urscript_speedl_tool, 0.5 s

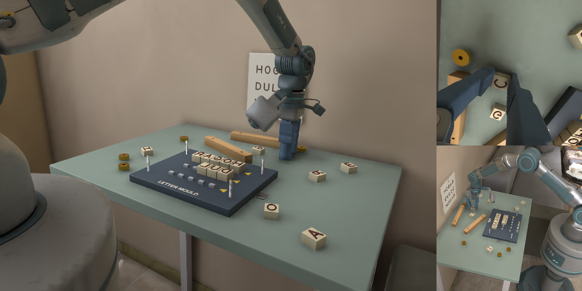R 188 297 799, 0 100 0, -50 0 -87, 29. Base. Camera 311, 1 32 95, 100 -2 0

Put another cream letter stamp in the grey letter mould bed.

speedl(in_tool([-0.002, 0.002, -0.023, -0.01, 0.00, 0.18]), a=5)
rq_move(208)
set_base([0.000, 0.000, 0.000])
